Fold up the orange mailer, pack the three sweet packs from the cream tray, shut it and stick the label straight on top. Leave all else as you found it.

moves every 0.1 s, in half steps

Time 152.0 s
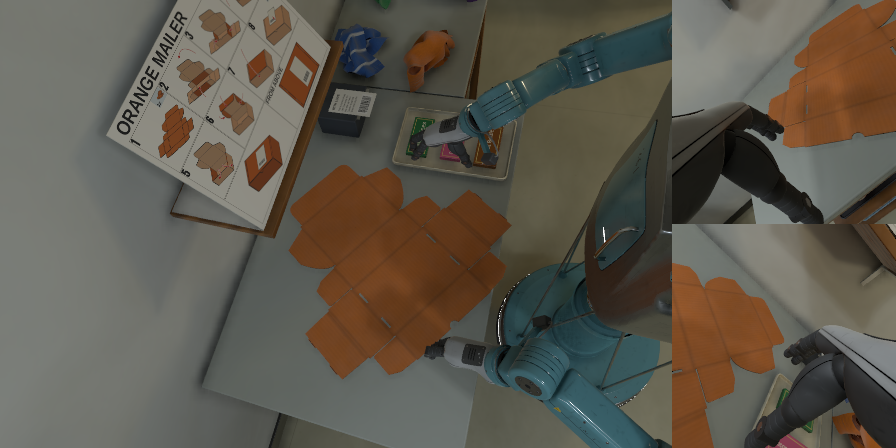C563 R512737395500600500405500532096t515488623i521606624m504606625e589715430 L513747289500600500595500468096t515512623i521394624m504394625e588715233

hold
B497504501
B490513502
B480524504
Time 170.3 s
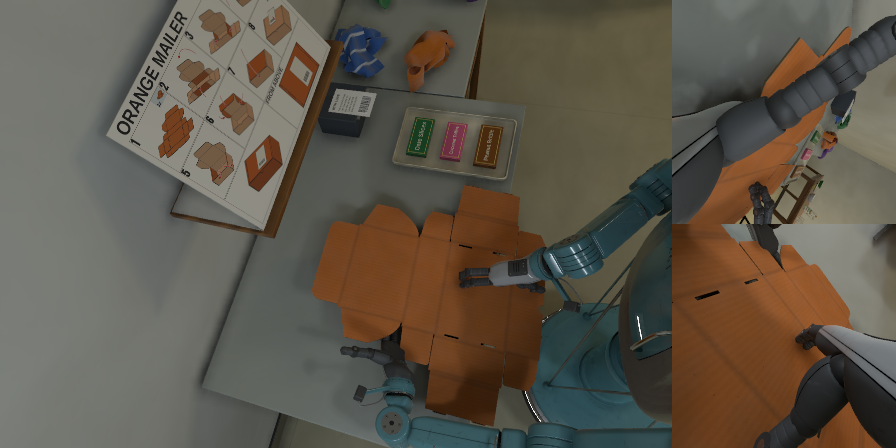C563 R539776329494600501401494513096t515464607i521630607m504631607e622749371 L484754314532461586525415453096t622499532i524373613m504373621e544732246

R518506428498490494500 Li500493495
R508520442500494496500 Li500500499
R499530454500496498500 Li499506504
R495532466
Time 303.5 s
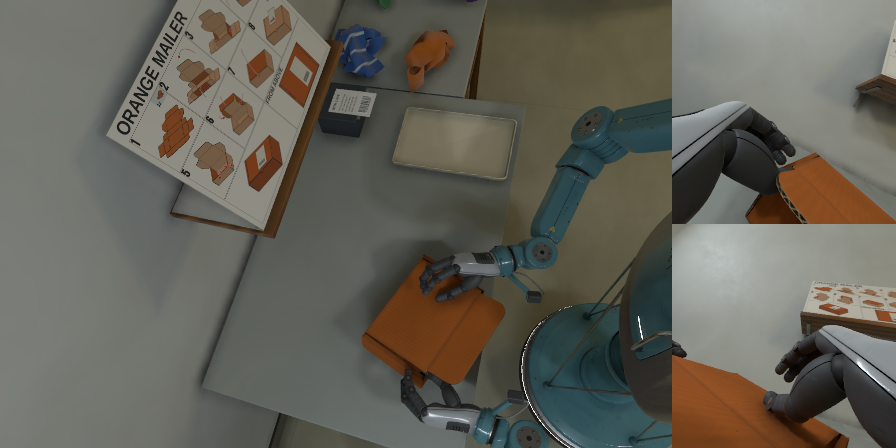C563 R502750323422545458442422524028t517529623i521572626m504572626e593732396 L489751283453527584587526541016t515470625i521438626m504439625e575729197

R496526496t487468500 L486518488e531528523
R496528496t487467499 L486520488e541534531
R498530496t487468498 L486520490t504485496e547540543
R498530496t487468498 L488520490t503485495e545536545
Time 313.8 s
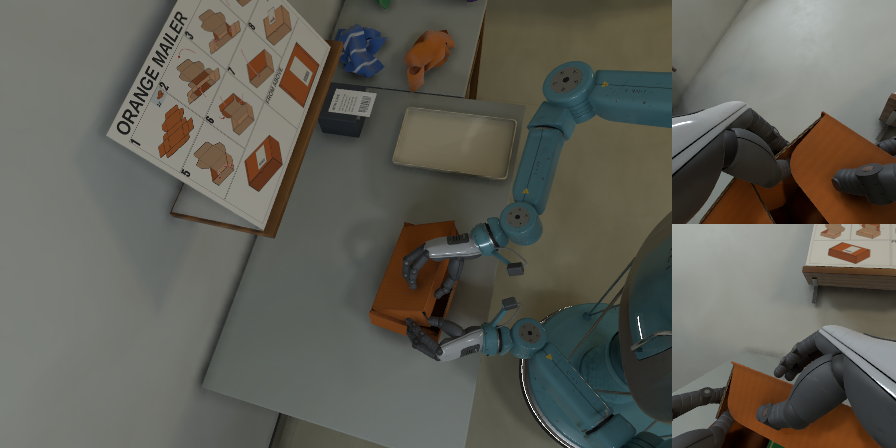C563 R497740324450569447413462533041t516514625i521566625m504574624e575707405 L490751309419507558558527577000t516461624i521448626m506449624e582749241

Rt499509498i500499499
Rt499510498i500498499
Rt499513498i500496499m500497500
Rt499513499i500496500
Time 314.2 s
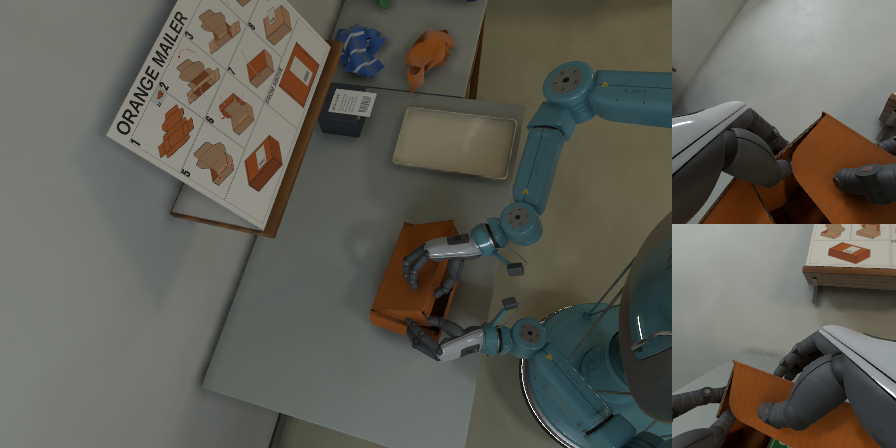C563 R497740324450569447413462533036t516517624i521563624m504573624e575707405 L490751309419507559558527577000t516461624i521448626m506449624e582749241

Rt500514499i500496500m500497500
Rt500515498i500495499m500497500
Rt500516497i500494498m500496499
Rt500512498i500496499m500497500
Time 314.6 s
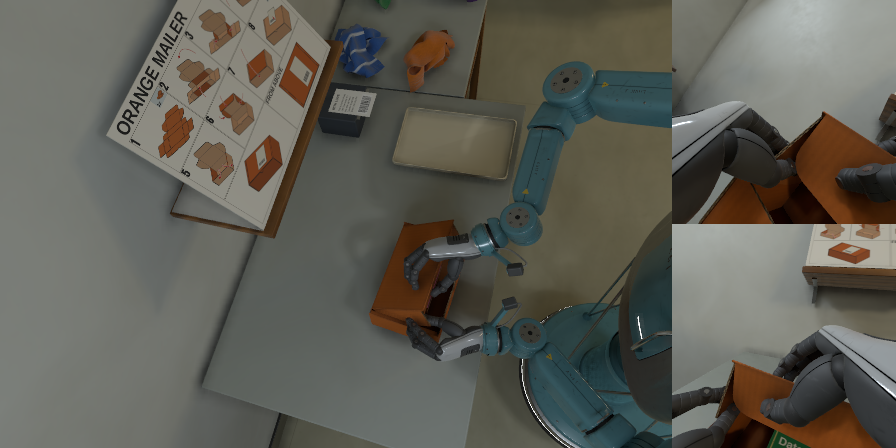C563 R497740324450569447414462533028t516522624i521561624m504568624e575707405 L490751309419507559558527577000t516461624i521448626m506449624e582749241

Rt500507499i500498500m500499500
Rt500504500i500500501m500501501 Lt506462478m499507496
Rt501502500i500501501
Rt501502500i500502501m500502501 L502504498t503479492i499514494m500504499
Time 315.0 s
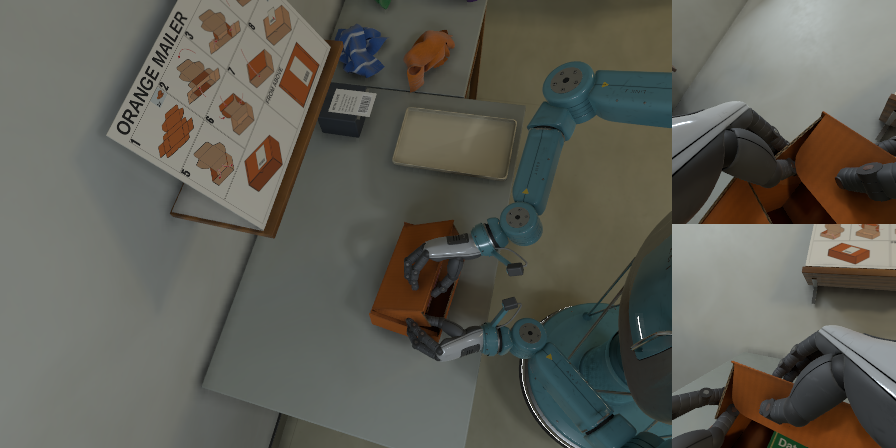C563 R497740324450569447414462533031t516520625i521562625m504569625e575707405 L490751309419507559558527577000t516460624i521447626m505449624e582749241

Rt500502499 L502506494t500501500i500501500m501500500
Ri500502500 L500508492i500499500m501499500
Rm500501500 L498508492t500501500i500499500m501498500
Rt498502500 L506506490498502496500t500500499i500498499m500497500
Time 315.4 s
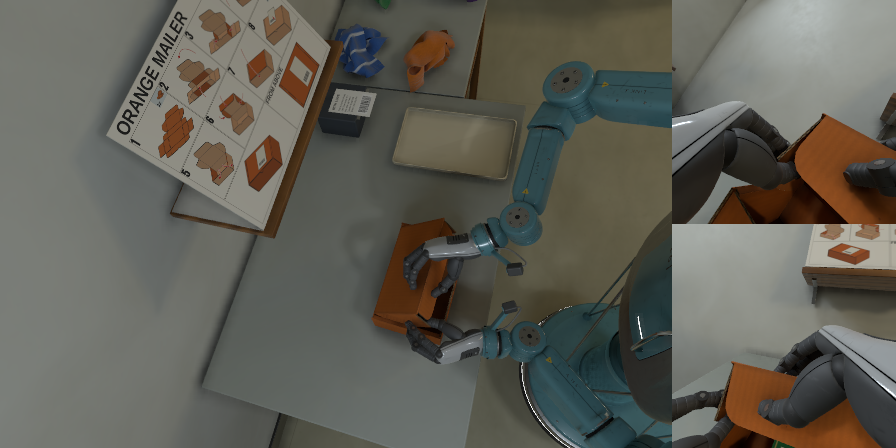C563 R496739324450568447414462533034t518519624i522565625m504570625e575707405 L490752308420508559559527576003t516465625i520446626m506448624e582749240

L522508485496502490500t500501499i500498499m500496500
L533508477494504486500t499504499i500492500m500492501
L531506471490510488500t499504499m499493501
R498502502 L519504465488520494500t499503499i501495500m499495501
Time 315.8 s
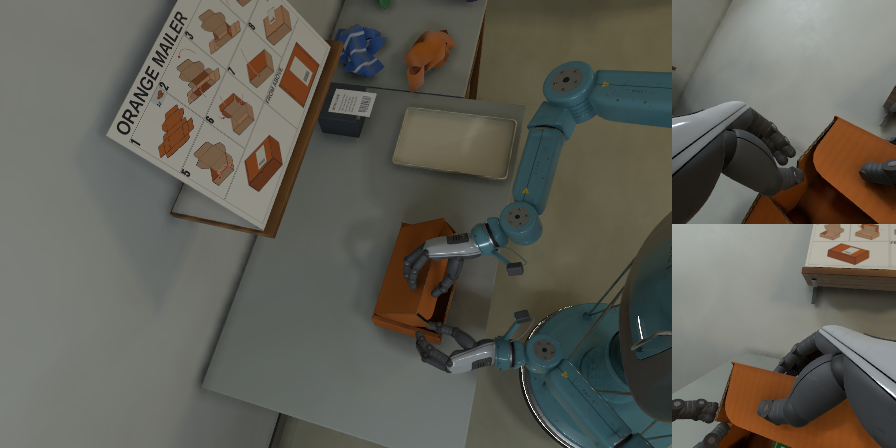C563 R496739324450568447414462533034t518519625i521565625m504571625e575707405 L496754303424518563565526571015t516470624i520439626m506440625e588749233

L505500456486532502500t499501500
L489492452486538504500t500499500m499498500
L477488447488534504500m499499500
L471484445492528504500t500498500
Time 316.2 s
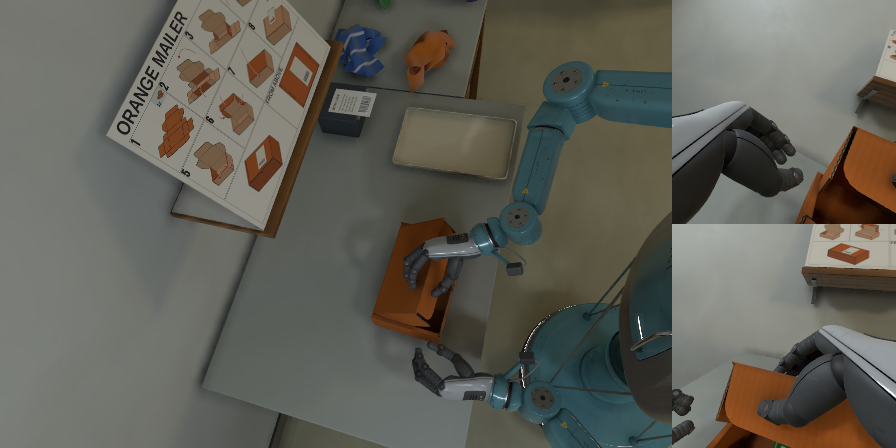C563 R496739324450569447414462533034t518519625i521565625m504571625e575707405 L494752292441523578580533550016t515469624i521438625m504438625e584742213

L467482445494524502500
L466480445494520500500e485464446
L463478447494520500500e526494485
L473484457496514500500e544516511
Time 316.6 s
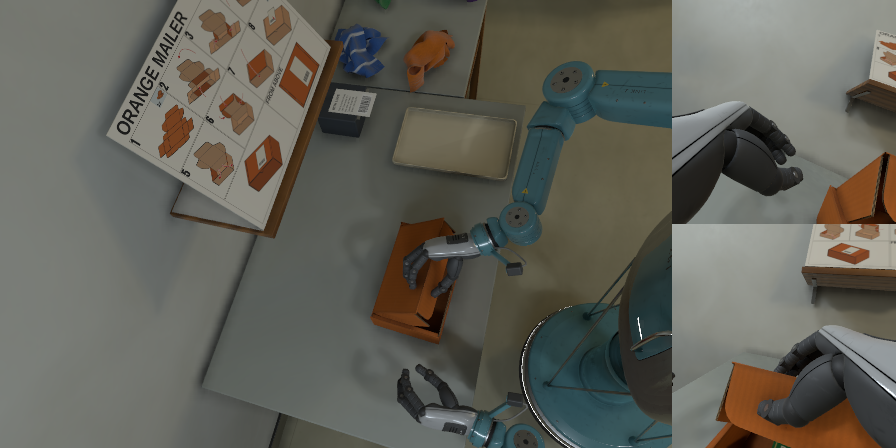C563 R496739324450569448414462533034t518519625i521565625m504571625e575707405 L488748281454526585586535536015t515469624i521438625m504438625e582735202

L489496476498506500500
hold
hold
hold
hold
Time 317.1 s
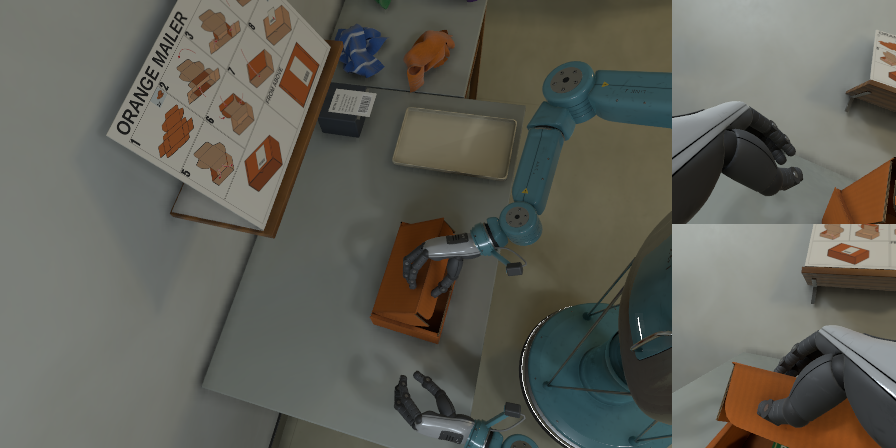C563 R496739324450569448414462533035t518518625i521565625m504571625e575707405 L487748280455526585587536535015t515468624i521438625m504438625e586737203

hold
L500500502
hold
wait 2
R506510498504500510500
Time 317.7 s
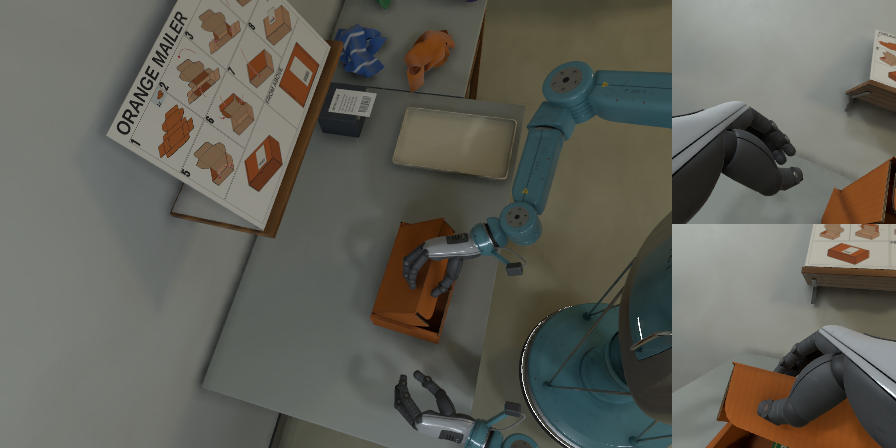C563 R496739324450569448414462533035t517518625i521565625m504571625e575707405 L487748280455526585587536535015t515468624i521438625m504438625e586737204

R514520494508500518500e514528492
R518526492509500522500e516534490
R516526494509500524500e518536489
R514526494509500524500e518538487
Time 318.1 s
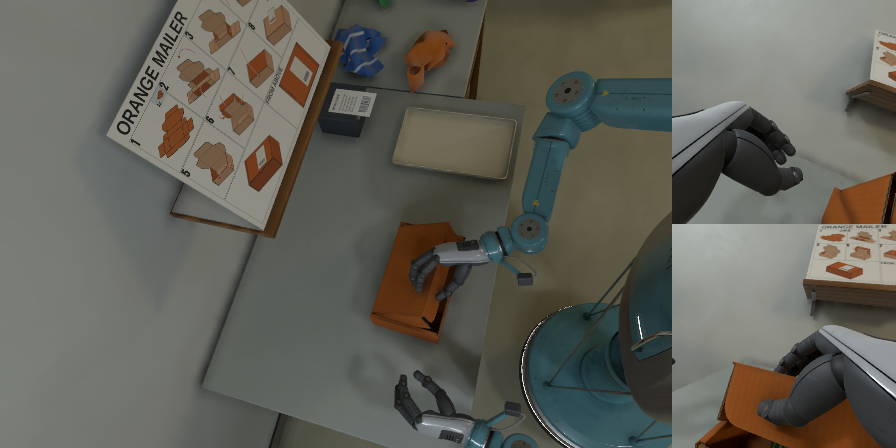C563 R499744323440563451421447530035t518518625i521565625m504571625e579713404 L487748280455526585587536535015t515468624i521438625m504438625e586737204

R512526494507500524500e518534487
R512528496507500524500
R512528496509500522500
R510530496509500522500
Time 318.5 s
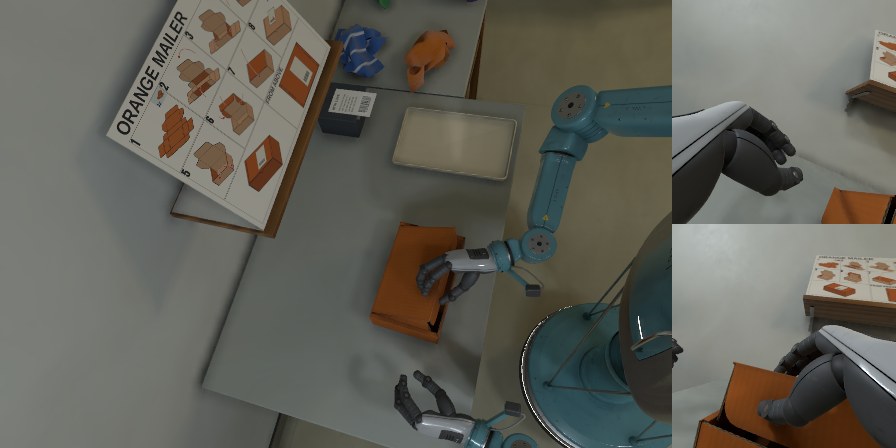C563 R502749322430555455431433527035t518519625i521566625m504571625e582720401 L487748280455526585587536535015t515468624i521438625m504438625e586737204

R508528496509500522500
R506518498506500514500
hold
hold
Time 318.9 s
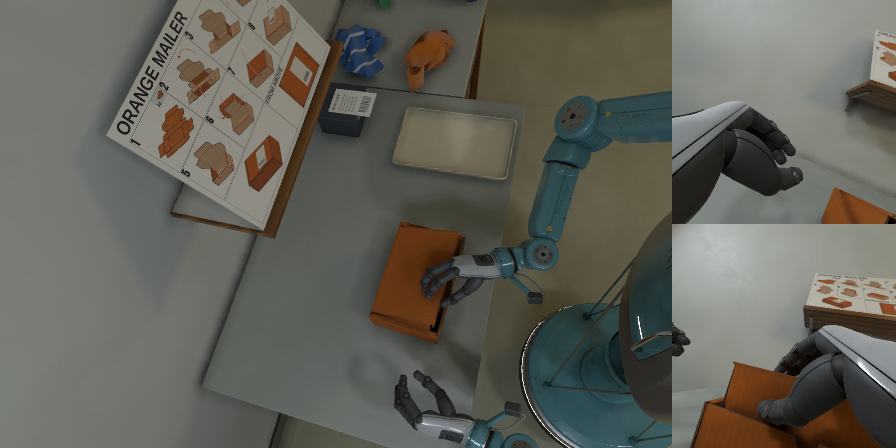C563 R503752322424549457438425524035t518519625i522566625m504571625e584724398 L487748280455526585587536535015t515468624i521438625m504438625e586737204

R502500500494500488500i500499500
R504498498491498474500t499501500e494484516
R504494498489498470500t500499500i500501500m500500499
R506494498489500470500t500499500m500501500
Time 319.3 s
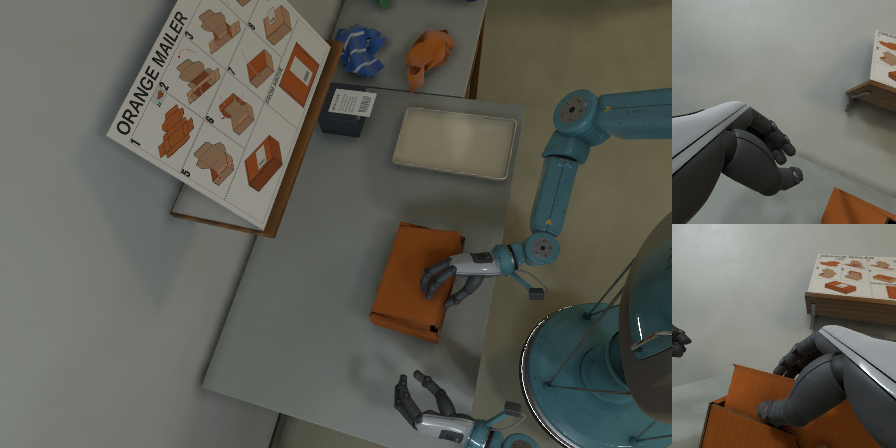C563 R503752322432557454428436527037t517518625i522567626m504573626e583721401 L487748280455526585587536535015t515468624i521438625m504438625e586737204

R508498496489500468500t500498500i500502500
R510504496489498470500t500497500i500503500m500501500e490478510
R510508496491500476500t500494500i500507500m500503499
R510514496493500480500t499491500i500515500m500509499
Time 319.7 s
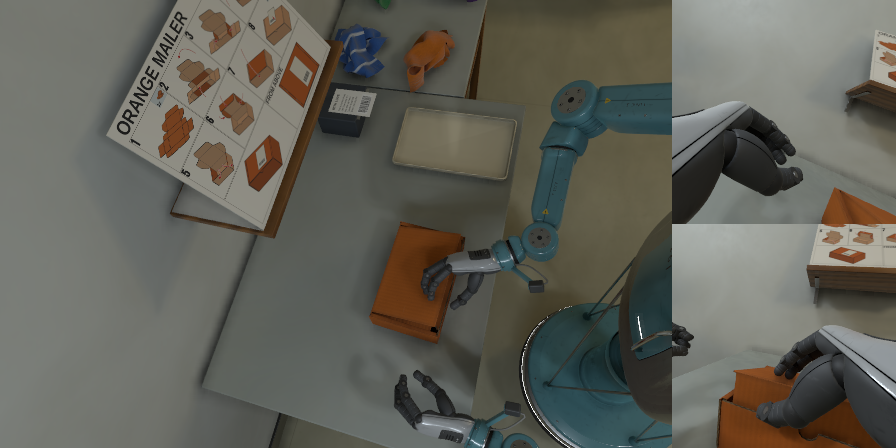C563 R506752321445566449416455531045t517515625i522570626m505578626e582717403 L487748280455526585587536535015t515468624i521438625m504438625e586737204

R512522494494500484500t499491500i500516500m500511499
R510524496496500488500t499495500m499509499
R506526498496500492500m499506499
R502524498498500494500t499500500
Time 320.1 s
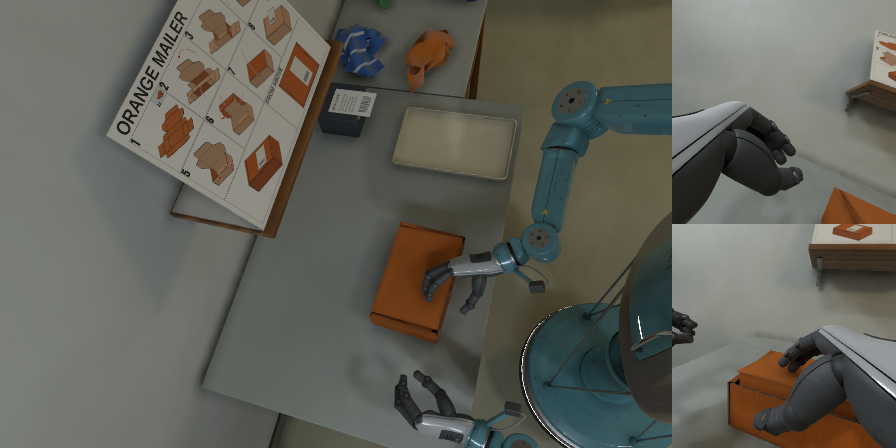C563 R508757320452569446413464533066t516507625i522586626m505590624e582718403 L487748280455526585587536535015t515468624i521438625m504438625e586737204

R500518500m499500500
R500512500
R500508502m499498501
R500502502m499497501
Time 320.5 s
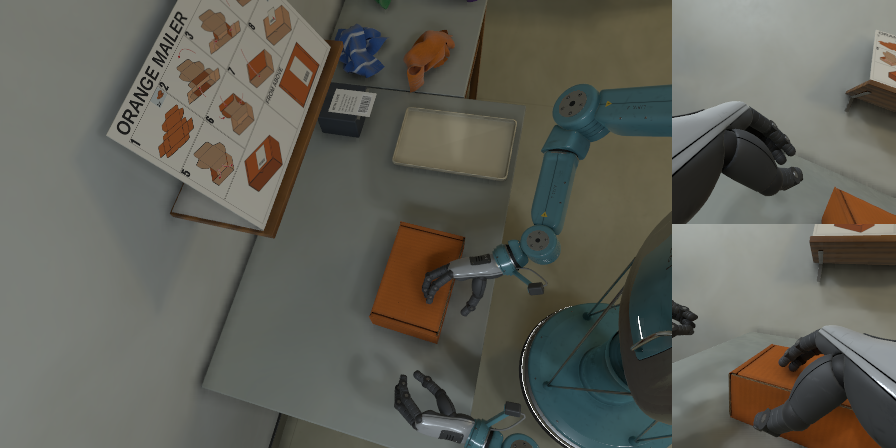C563 R509760320452570446412465533067t515507625i522586626m505591624e583720402 L487748280455526585587536535015t515468624i521438625m504438625e586737204

R498484500m499496501e492488506
R498466500m499496501e488478510
R498444500e486472514
R500438500m500499500e486470514
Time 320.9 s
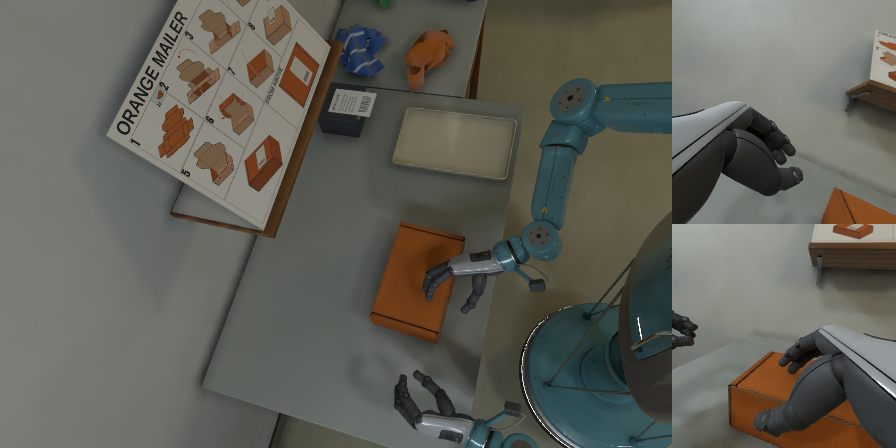C563 R508755320453570446412466533065t515507625i522586626m504587625e581716404 L487748280455526585587536535015t515468624i521438625m504438625e586737204

R500458500
hold
hold
R500500500
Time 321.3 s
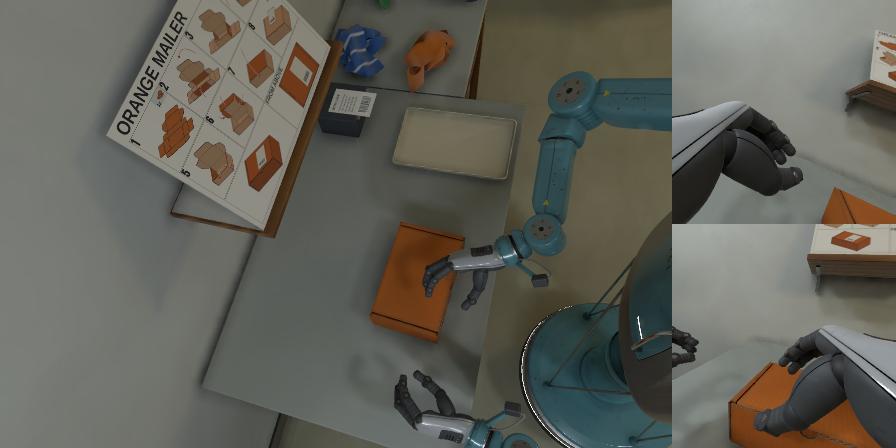C563 R508748320453570446412465533065t515507625i522586626m504587625e580713405 L487748280455526585587536535015t515468624i521438625m504438625e586737204

R502498504i499498500m500497500 L500498502498500500500t500501500i500499500m500499500
R511484532t500506500i499492500m500492500 L496488510494504500500
R518470565t500510500i500489500m500488500 L494478516488510498500e453468467
R512466584506504502500t500510500i500489500m500488500 L493472520486512498500e441456460
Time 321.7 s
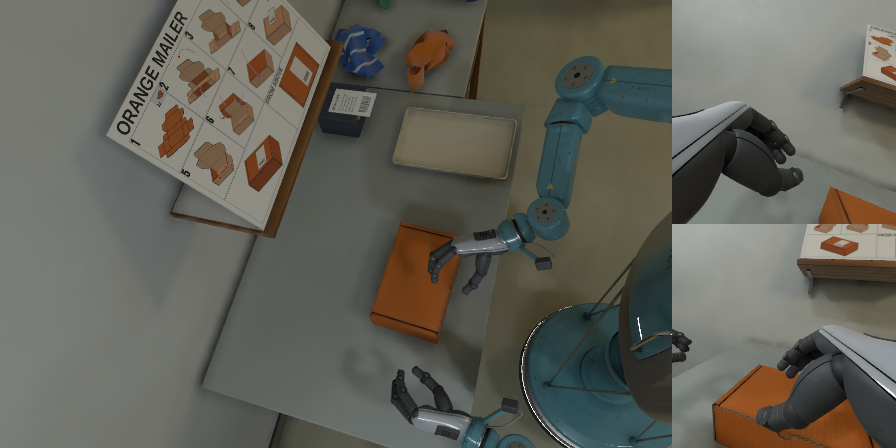C563 R510745327452570447412465533053t515512625i521579626m504579625e583710411 L486746282458530585588537530017t515469624i521437625m504438625e580733200

R499470592512506504500t500510500i500495500m500495500 L493472522486512498500e435450464
R489474598516508504500t500501499i500497499 L491474520486512496500e433444468
R485478602518508504500t501514497i500489498m501494499 L491474520484512496500e435442472
R485478600518508506500t500503500i500498500m500498500 L493472520484512496500
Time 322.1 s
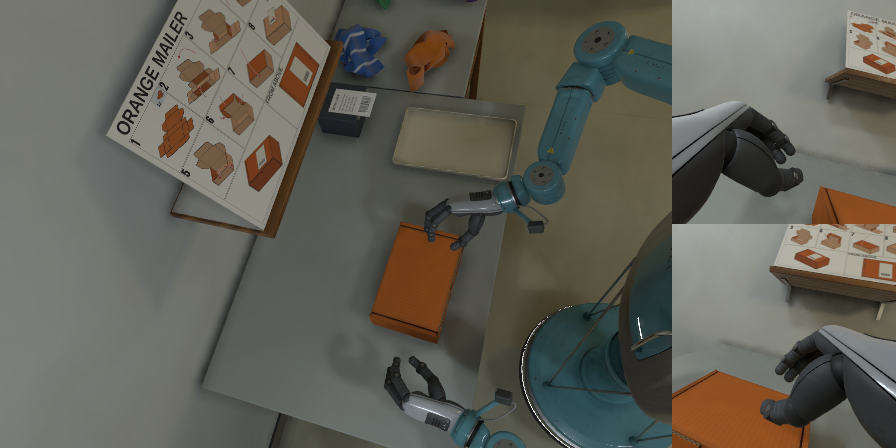C563 R508738350447574458416458533030t516524624i521568625m504571625e592701422 L485740287467542585591537517017t515469624i521437625m504437625e567722193

R483478600518508506500t500508499i500496499m500497499e539460535 L493472520484512496500
R483478602518510506500t499496501i500504501m500502500e537460531 L493472520486512496500
R483480602518510506500e537466527 L491474520486512498500
R483480600518510504500e537472523 L491474520486512498500
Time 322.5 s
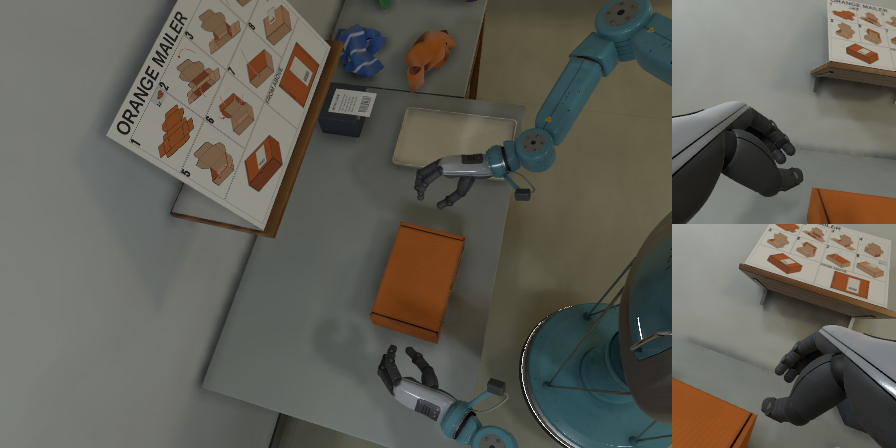C563 R504734372441576472420450533034t515523624i521571625m504572625e600693429 L484734291476552582593536505017t515469624i521437625m504437625e555711191

R483478600518508504500e535472519 L491472520486512496500
R483478600520508507500e534474517 L493472520484512496500
R485480602520510507500e530480513 L493472522484512498500
R483480602518510506500e528482511 L493472522486512498500
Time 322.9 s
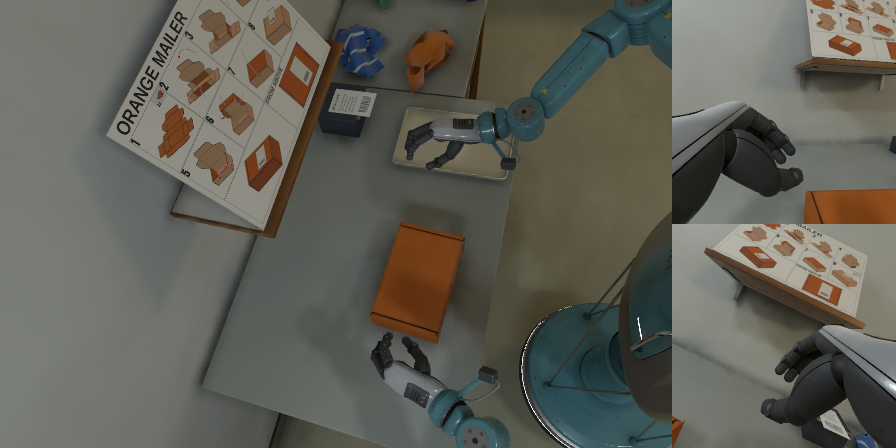C563 R501729395436576487424442530035t515522624i521571626m504572625e607688432 L482729295484561578594533493017t515469624i521437625m504437625e547701192

R483478600518510506500 L491472520486512496500
R483478600518510506500 L491472520486512496500
R483480602518508506500 L493472522486512496500
R483480602518508506500 L493472522484512498500
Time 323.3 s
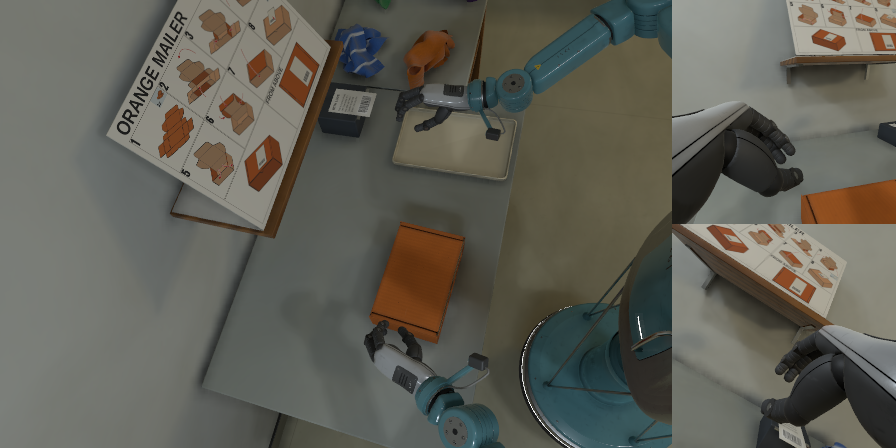C563 R497725414433574499429436527035t515522624i521571626m504572625e612686434 L481724299491568573594530483017t515469624i521437625m504437625e540692194

R485480600518510504500 L491472522484512498500
R483480600518510506500e502490502 L491474522486512496500
R483480600518510506500 L491474522486512496500
R483480600518508506500 L493474522486512496500
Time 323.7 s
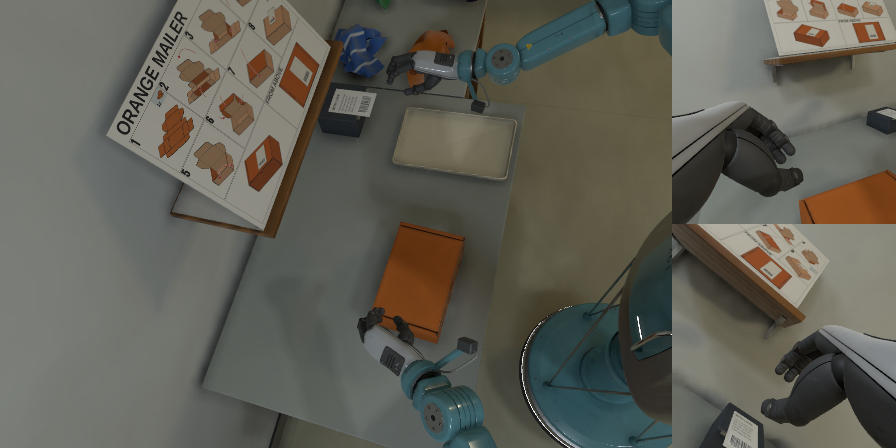C563 R493721436430570513433429523035t515522624i521571626m504572625e612684434 L480719303499576565593525472017t515469624i521437625m504437625e533683199

R483482592518508504500 L493474520486510498500
R490490558512506502500 L496484514
R497496520 L498494506496502500500
hold
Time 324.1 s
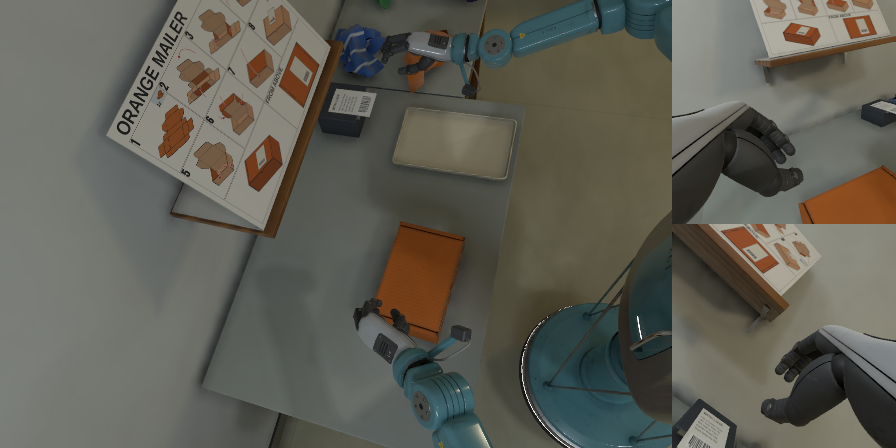C563 R491718449429567521436426519035t515522624i521571626m504572625e611686434 L479715306503580560591522466017t515469624i521437625m504437625e530678203

hold
R500502500 L500502500
R498510500e502526498 L500510500e500522498
R498526500e506558498 L500526500500500498500e500556498
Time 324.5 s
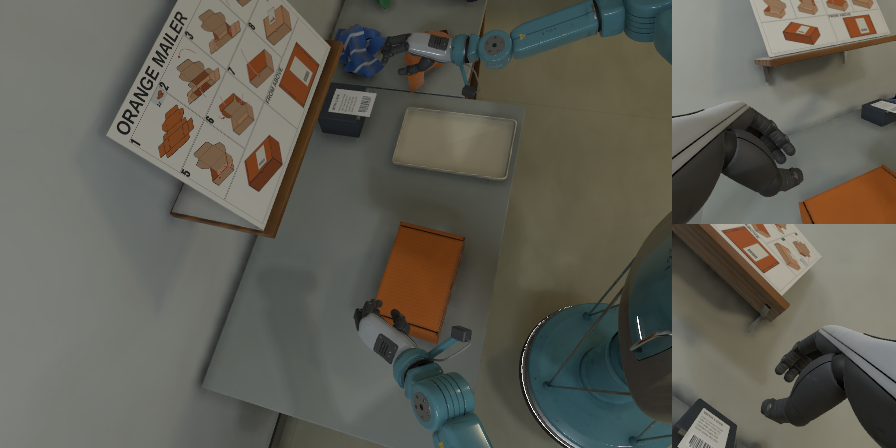C563 R491720449429567521436426519035t515522624i521571626m504572625e611688434 L479717306503580560591522466017t515469624i521437625m504437625e530680202

R498546500e506580498 L498544500e498584498
R498554500e506588496 L498554500e498594500
R498556500e504588494 L498556500e500592500
R500548502e504574496 L500546500e498578500
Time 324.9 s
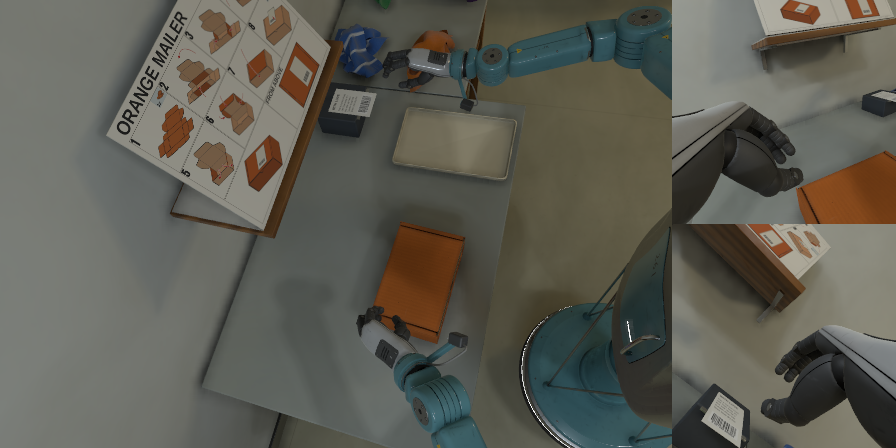C563 R491732449429567521435426520035t515522624i521571626m504572625e612705433 L479728306504580560592521466017t515469624i521437625m504437625e530698202

R500542502e502566500 L500542500e496570500
R500540500e502562500 L500542500e496570500
R500540498e502564500 L500542500e496570502
R500538498e502566498 L502538502e498572504
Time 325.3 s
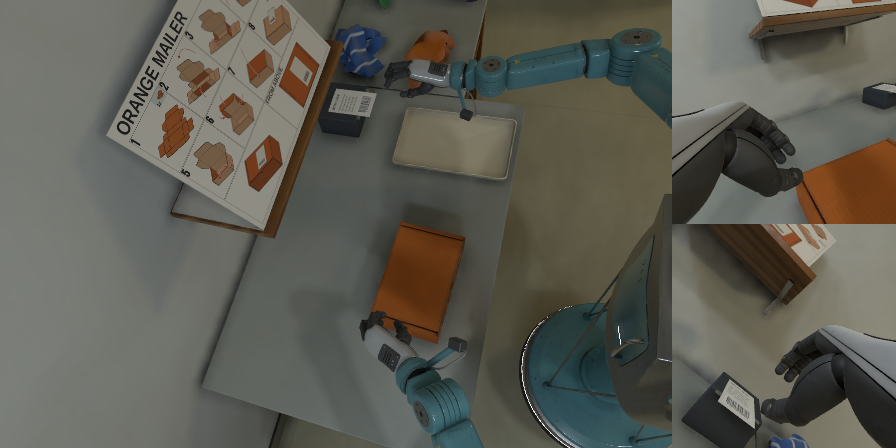C563 R491740449429567521436426519035t515522624i521571626m504572625e613719433 L479737306504580560592521466017t515469624i521437625m504437625e529714203

R500532500e502562498 L502532500e498570504
R502516500e504550500 L502518500e498562506
R502502500e502530498 L502504500e500538506
Re500512498
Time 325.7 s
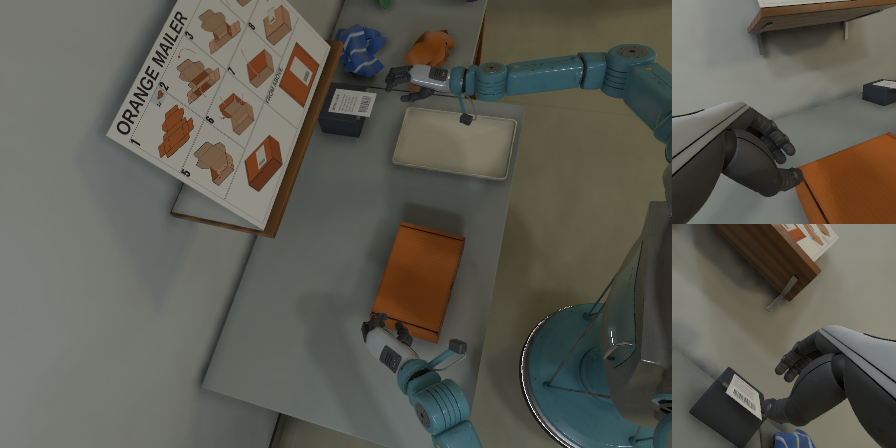C563 R491743449429567521436426519035t515522624i521571626m504572625e613730433 L479740306504580560591521466017t515469624i521437625m504437625e529726204

L500498500
hold
hold
R486522504504500514500
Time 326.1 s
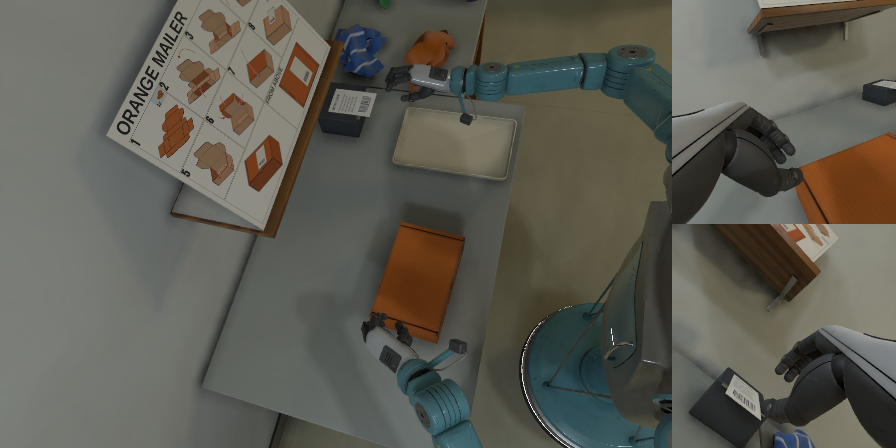C563 R491743449428566522437425519035t515522624i521571626m504572625e613730432 L479740306504580560592521466017t515469624i521437625m504437625e529726204

R472546509509500528500 L500502500502500502500
R466564515509500530500
R470564517509500528500 L500500500500500500500
R470556515507502524500
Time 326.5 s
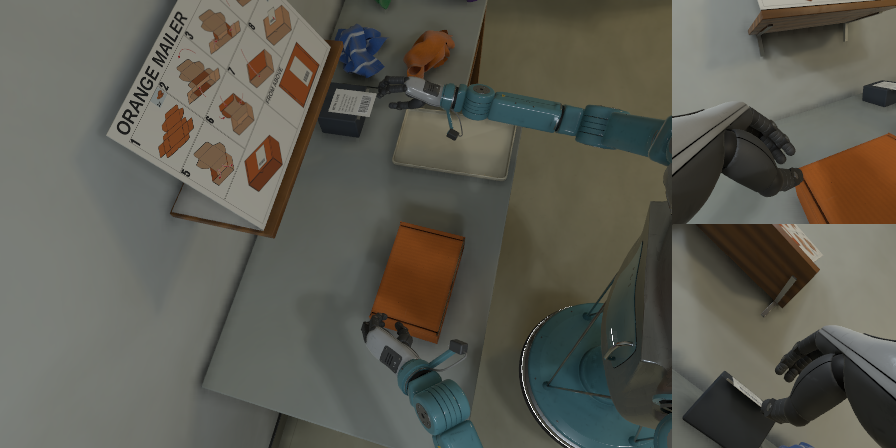C563 R483754452416548525454412514035t515522624i521571626m504572625e603753415 L479740306503580560591522466017t515469624i521437625m504437625e529726204

R468546511506502516500
R466524507504500510500
R468510507
R470506507
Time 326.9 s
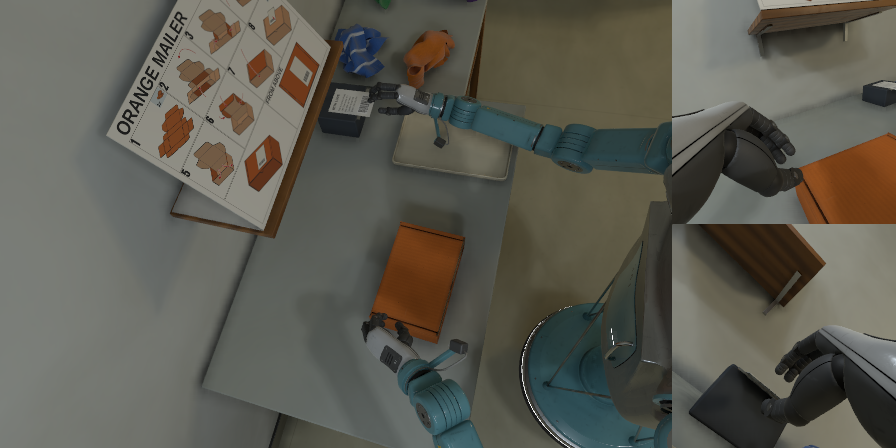C563 R476759454413542526460409512035t515522624i521571626m504572625e589756404 L479740306504580560591522466017t515469624i521437625m504437625e529726204

R472506509
R484502506
hold
R500500500
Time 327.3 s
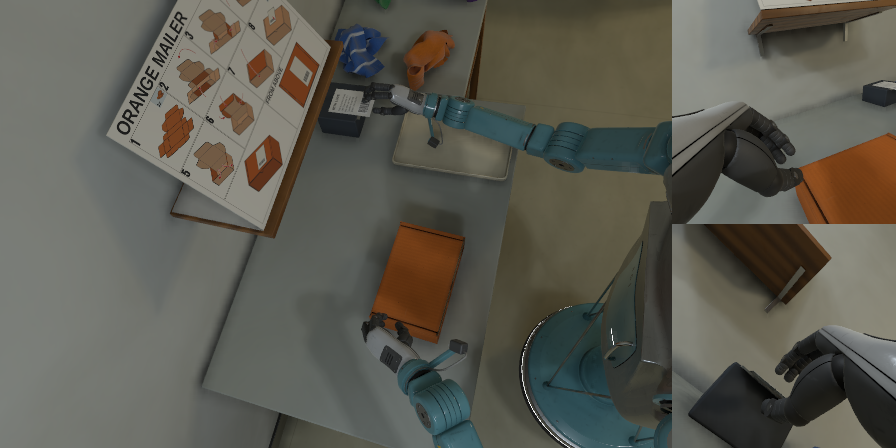C563 R473759455413542526460409512035t515522624i521571626m504572625e584754403 L479740306504580560591522466017t515469624i521437625m504437625e529726204

hold
hold
Rt500504500i500497500m500498500
Rt500506500i500494500m500496500
Rm500496500
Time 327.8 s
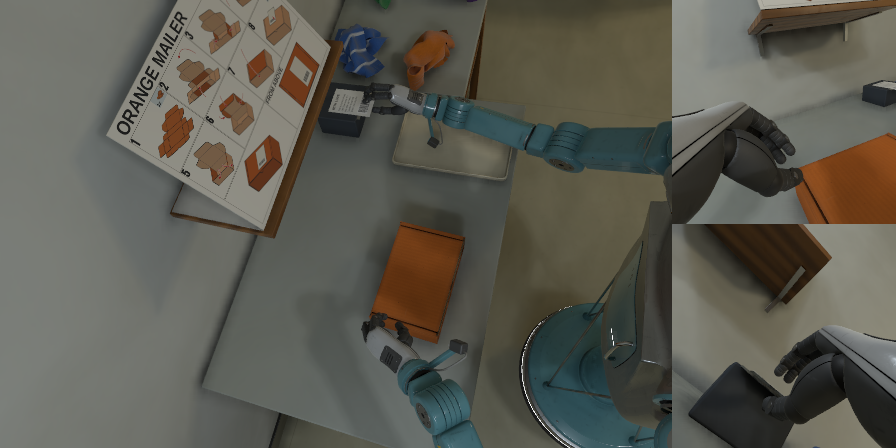C563 R473759455413542526460409512028t515526624i521567626m504569625e584754403 L479740306504580560591522466017t515469624i521437625m504437625e529726204

Rt500505500i500494500m500496500
Rt500504500i500494500m500496500
Rt500504500i500494500m500496500
Rt500504500i500494500m500496500
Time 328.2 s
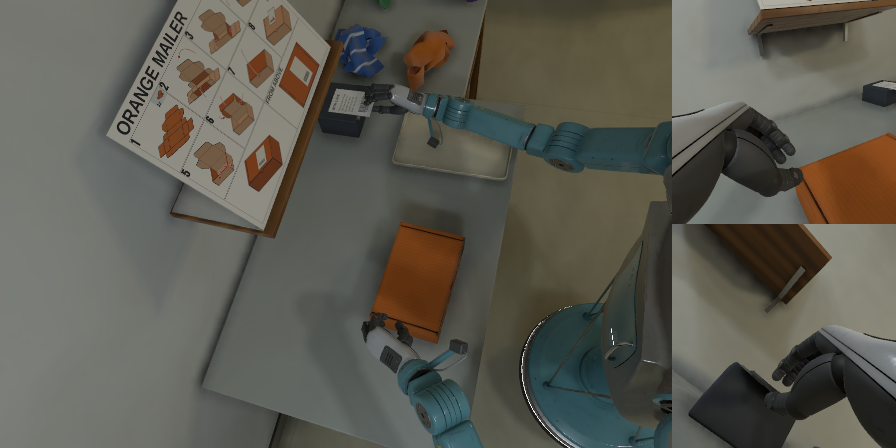C563 R473759455413542526460409512017t515531624i521560626m504564625e584754403 L479740306504580560591522466017t515469624i521437625m504437625e529726204

Rt500504500i500494500m500496500
Rt500504500i500494500m500496500
Rt500505500i500493500m500496500
Rt500505500m500496500
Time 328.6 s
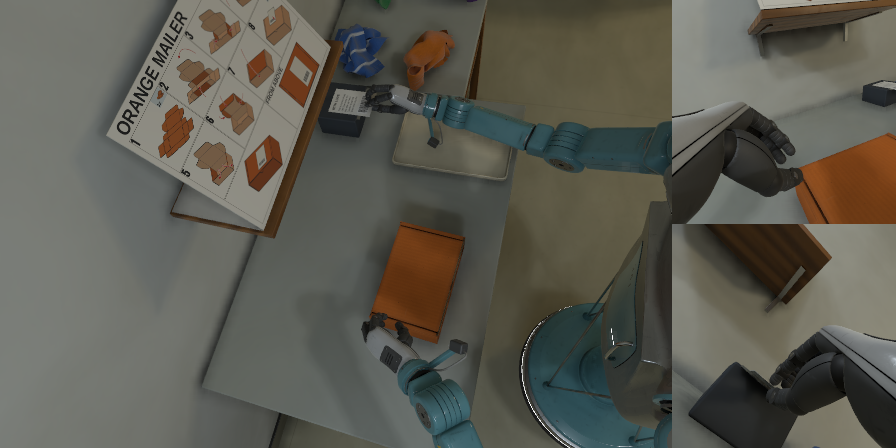C563 R473759455413542526460409512006t515536625i521553626m504560625e584754403 L479740306504580560591522466017t515469624i521437625m504437625e529726204

Rt500505500i500496499m500495500
Rm500495500
Rt500500499m500495500
Rm500495500
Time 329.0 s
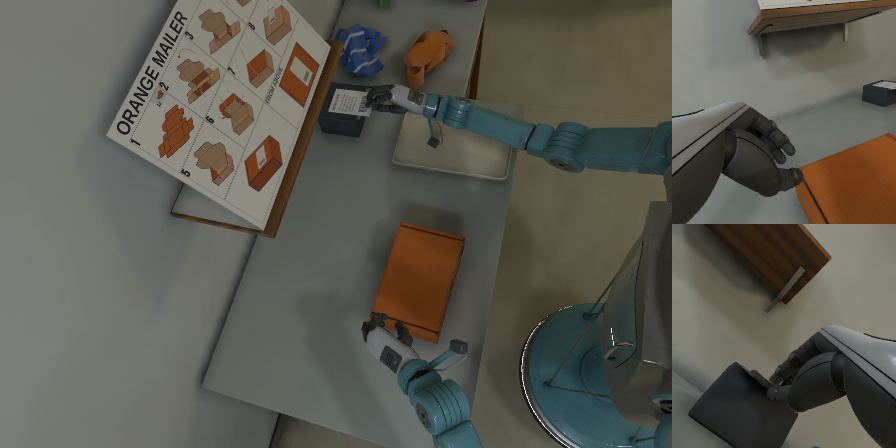C563 R473759455413542526460409512001t515538625i521553626m504554625e584754403 L479740306504580560591522466017t515469624i521437625m504437625e529726204

Rt500506498i500495498m500500499
Rt501514496i499491497m500499498
R500498500t502521493i498488495m500497497
R498488502t502521493i498485494m500495498
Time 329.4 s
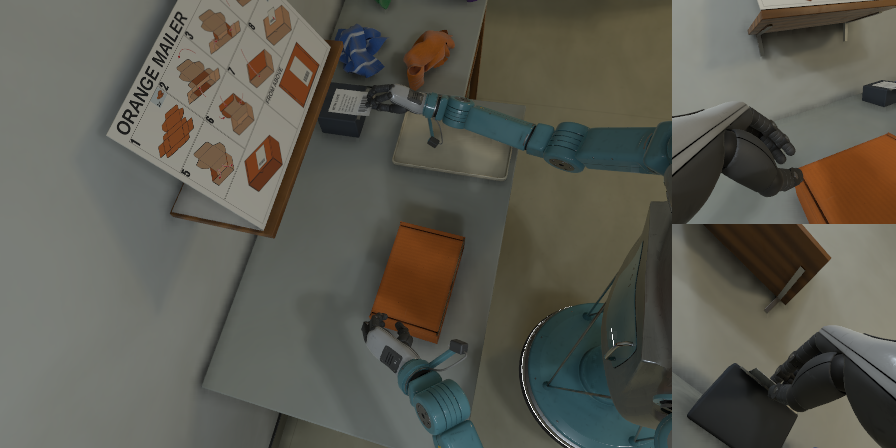C563 R473759455413542526460409512000t515541624i520552626m504553624e584753404 L479740306504580560591522466017t515469624i521437625m504437625e529726204

R494476504t502519493i499484493
R492462504t502517493
R494448502
R502434498
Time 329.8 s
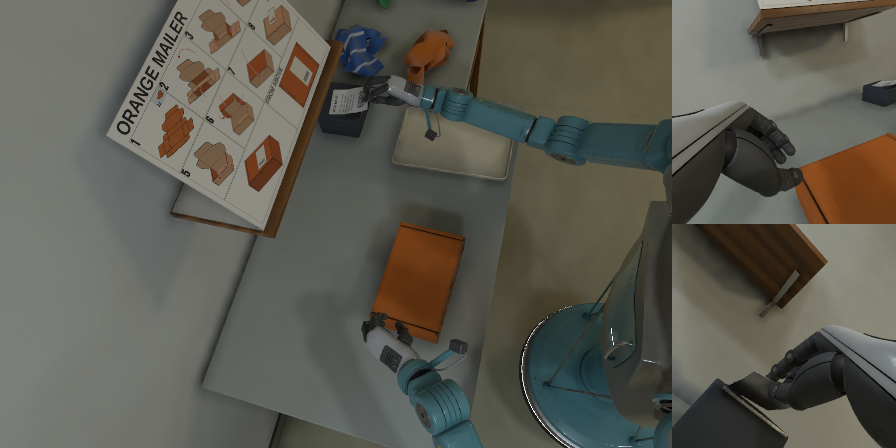C563 R472750456413542526460409512000t516541624i527548625m504554625e585752407 L479740306504580560591522466017t515469624i521437625m504437625e529726204

R510426494t501518493i493489495m501495497
R521430479
R527440459
R528462433
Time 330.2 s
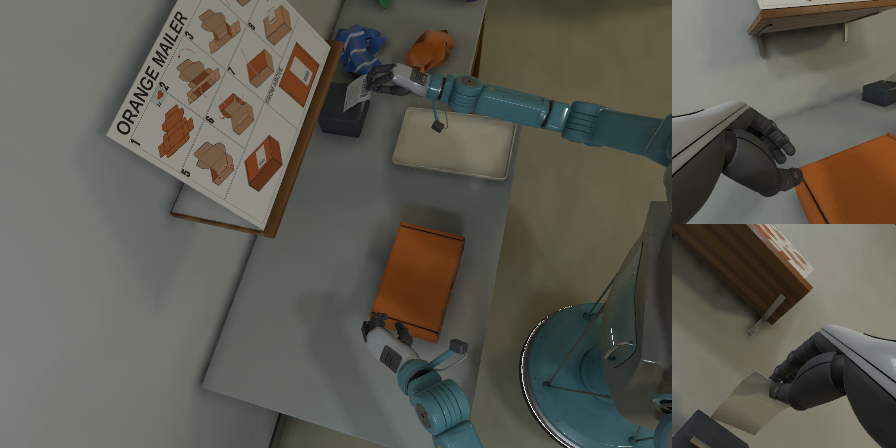C563 R477736450413542526460409512000t514541624i523550625m505554625e595749415 L479740306504580560591522466017t515469624i521437625m504437625e529726204

R524484415500502502500
R521498405
R521500403e527528477
R521502405t505518493i497487494m500493496
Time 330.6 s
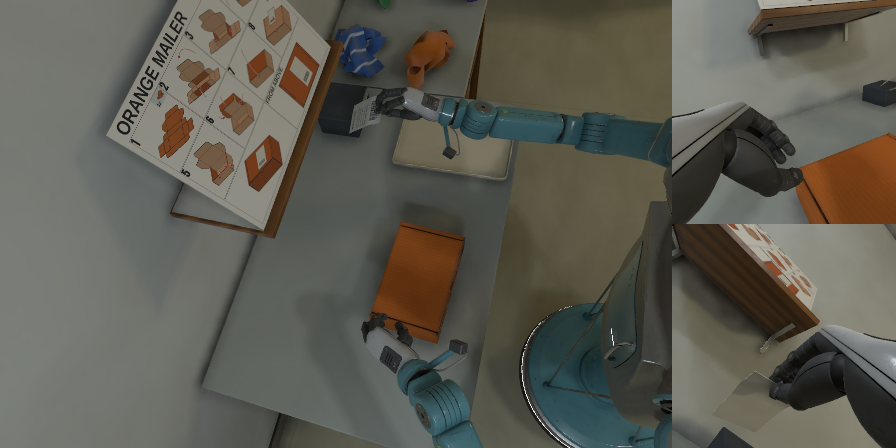C563 R481735432413542527460409513000t514541624i523550625m505554625e602755412 L479740306504580560591522466017t515469624i521437625m504437625e529726204

R521502405500502500500
R521504405
R521504405
R521504405
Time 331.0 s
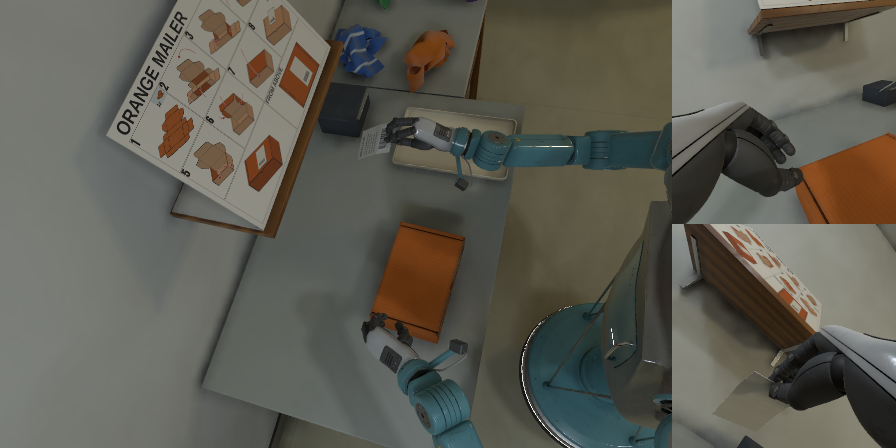C563 R486736409414542528460409513000t515541624i523549625m505554624e605762404 L479740306504580560591522466017t515469624i521437625m504437625e529726204

R521502403502502502500e503530450
R521502405e501530446
R521502405e500528442
R521502405500500500500e500526438
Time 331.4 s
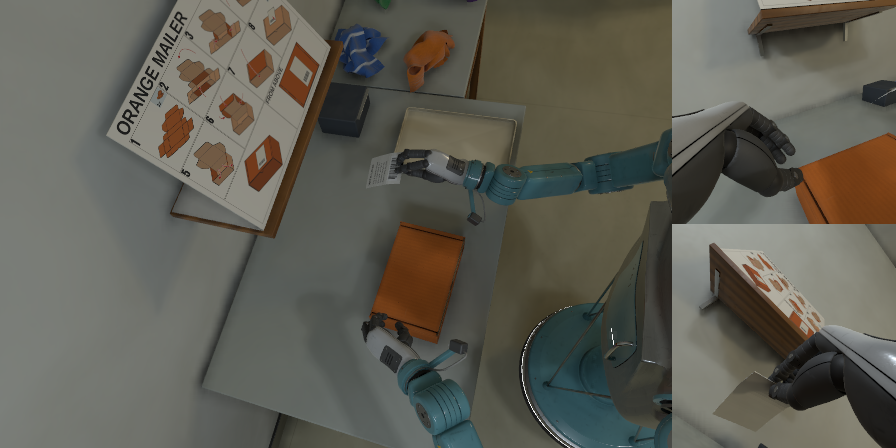C563 R491736388414541529461409513000t515541624i523549625m505554624e606768393 L479740306504580560591522466017t515469624i521437625m504437625e529726204

R521504405500502500500e500524432
R521504405e500520434
R519502404e493510458
R521502405500500500500t506518493e484500484
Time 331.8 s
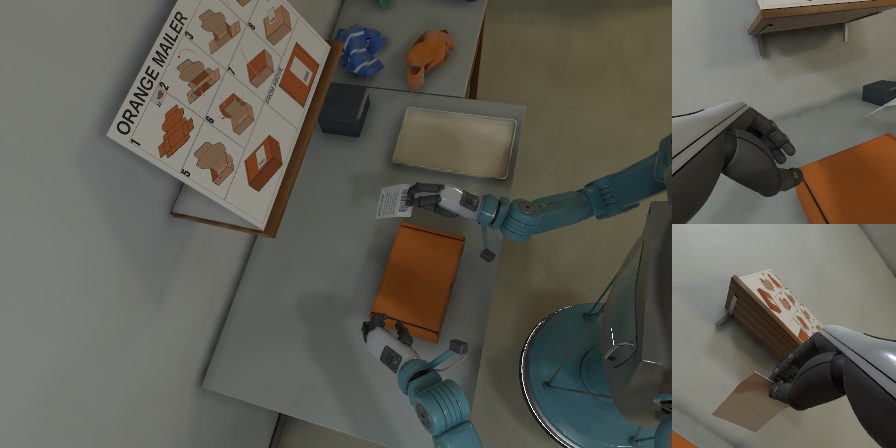C563 R496737368414541531462409513000t515541624i523550625m505554624e606772380 L479740306504580560591522466017t515469624i521437625m504437625e529726204

R521502405500502500500e472496495
R521504405e466494491
R521506405e473500467
R521504405500502500500e486506442
